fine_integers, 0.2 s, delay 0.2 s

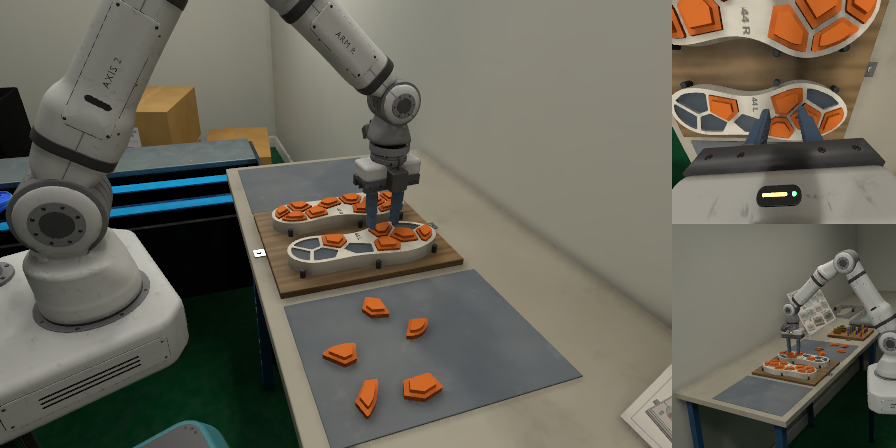R 540 -149 59, 0 1 -100, 97 -23 0, 39. Base. Camera 27 -656 456, 54 68 -50, 79 -61 2
54023,-14930,5904,-24584,-19449,-114,3901,0,0,0

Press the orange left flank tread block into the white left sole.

47192,-21543,5868,-19466,-24647,-44,3901,1,0,-7
